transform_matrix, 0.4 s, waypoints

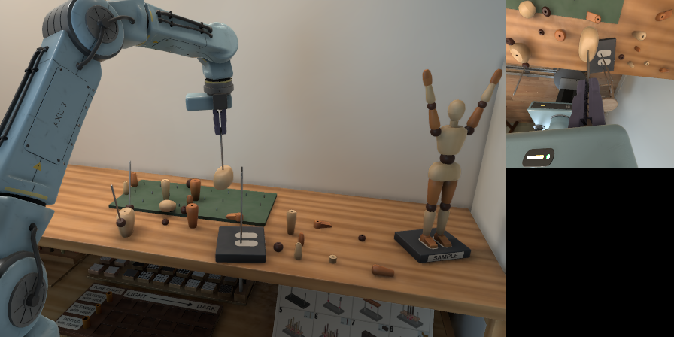R 640 -129 283, 7 -3 -100, 35 -93 6, 3. Camera -297 -430 541, 91 22 -34, 24 -97 2
matrix: 0.933 0.352 0.067 0.640 0.355 -0.934 -0.035 -0.129 0.050 0.056 -0.997 0.283; gripper: 0.003

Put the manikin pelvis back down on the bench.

matrix: 0.848 0.529 -0.021 0.604 0.528 -0.848 -0.041 -0.071 -0.039 0.024 -0.999 0.258; gripper: 0.000
